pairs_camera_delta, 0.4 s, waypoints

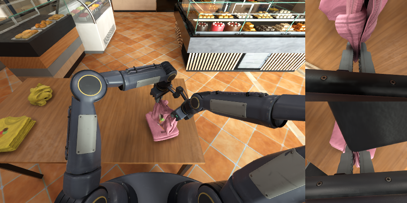R 113 68 651, -32 31 90, 76 -48 43, 9. L 33 -9 721, -13 54 83, -77 48 -43, 8. Base. Head 0 49. Camera 1592, 0 -66 -75

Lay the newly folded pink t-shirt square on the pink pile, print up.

R: position x=+6 y=-2 z=+1 rotation rx=-0.1 ry=-3.9 rz=-4.3 grip=-4 | L: position x=-4 y=+6 z=-5 rotation rx=-0.1 ry=-3.9 rz=-4.4 grip=-3 | base forward=+0 left=+0 turn_left=+0.0 | head pan=+0.1 tilt=+0.0
